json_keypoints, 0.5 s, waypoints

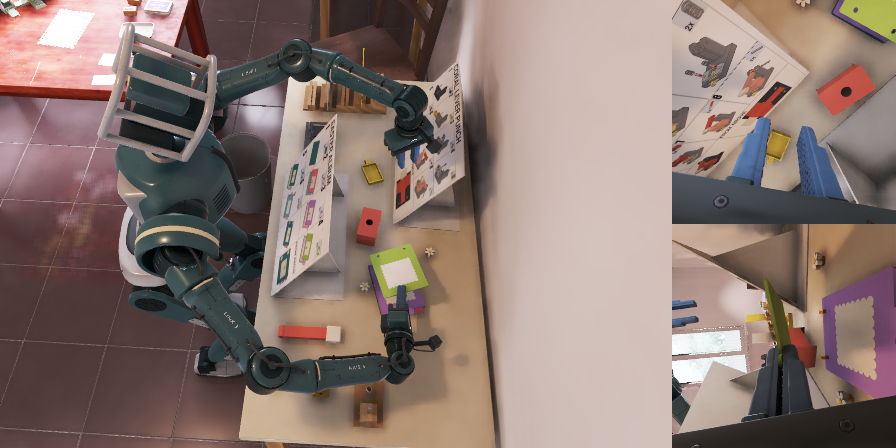R 558 -247 96, 19 97 -17, 18 -21 -96, 2. L 592 41 256, 9 1 -100, -93 -36 -9, 26. Base. Camera 335 -819 1354, 5 53 -85, 100 -7 2
{"right": {"points": [535.3, -363.0, 116.4, 556.2, -244.7, 106.3, 560.1, -249.2, 85.3]}, "left": {"points": [580.3, 40.1, 375.5, 570.4, 32.9, 253.9, 612.9, 49.5, 258.1]}, "base": [0.0, 0.0, 0.000]}

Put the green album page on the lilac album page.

{"right": {"points": [535.8, -378.9, 90.6, 561.8, -262.4, 74.4, 562.4, -267.1, 54.5]}, "left": {"points": [580.2, 40.2, 375.5, 570.3, 33.0, 254.0, 612.7, 49.5, 258.1]}, "base": [0.2, 0.3, 0.000]}
